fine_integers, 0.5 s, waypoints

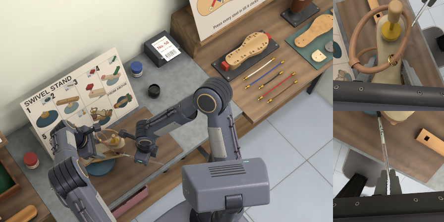R 392 -98 932, -1 0 -100, 55 -83 -1, 5. L 528 9 926, -21 -46 -86, -91 42 0, 52. Base. Camera -161 325 2590, 35 -32 -88, -62 -78 4
39161,-9804,93172,-30028,-9038,124,531,52843,875,92640,14423,-22479,3940,5221,0,0,0

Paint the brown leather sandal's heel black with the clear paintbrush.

41109,-14008,93014,-28543,-13229,113,0,52756,1059,92573,14310,-22541,3847,3250,13,-9,0
